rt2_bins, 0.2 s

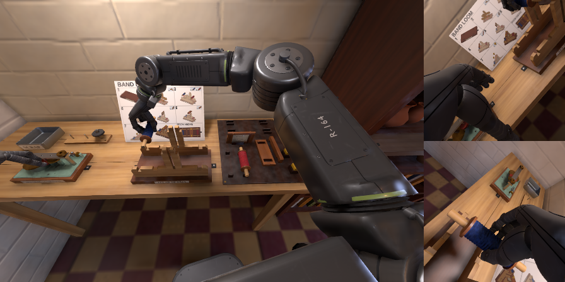R 537 100 219, -4 -15 -99, 21 97 -15, 25, tips 12 23 106, 20 61 106, 3 61 105, -9 34 55, -18 33 50. L 402 381 237, 0 0 -100, -91 42 0, 81, tips 13 10 103, 18 -89 104, 3 -90 105, -11 -90 102, -24 -88 86. Base. Head -14 46. Camera 131 -17 541, 67 -17 -72, -25 -97 0

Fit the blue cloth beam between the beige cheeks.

0 133 149 100 124 129 127 221 128 128 128 128 128 128 128 128 128 128 128 128 128 128 128 128 128 128 128 128 128 0 128 128 128 128 128 128 128 128 128 128 128 128 128 128 128 128 128 128 128 128
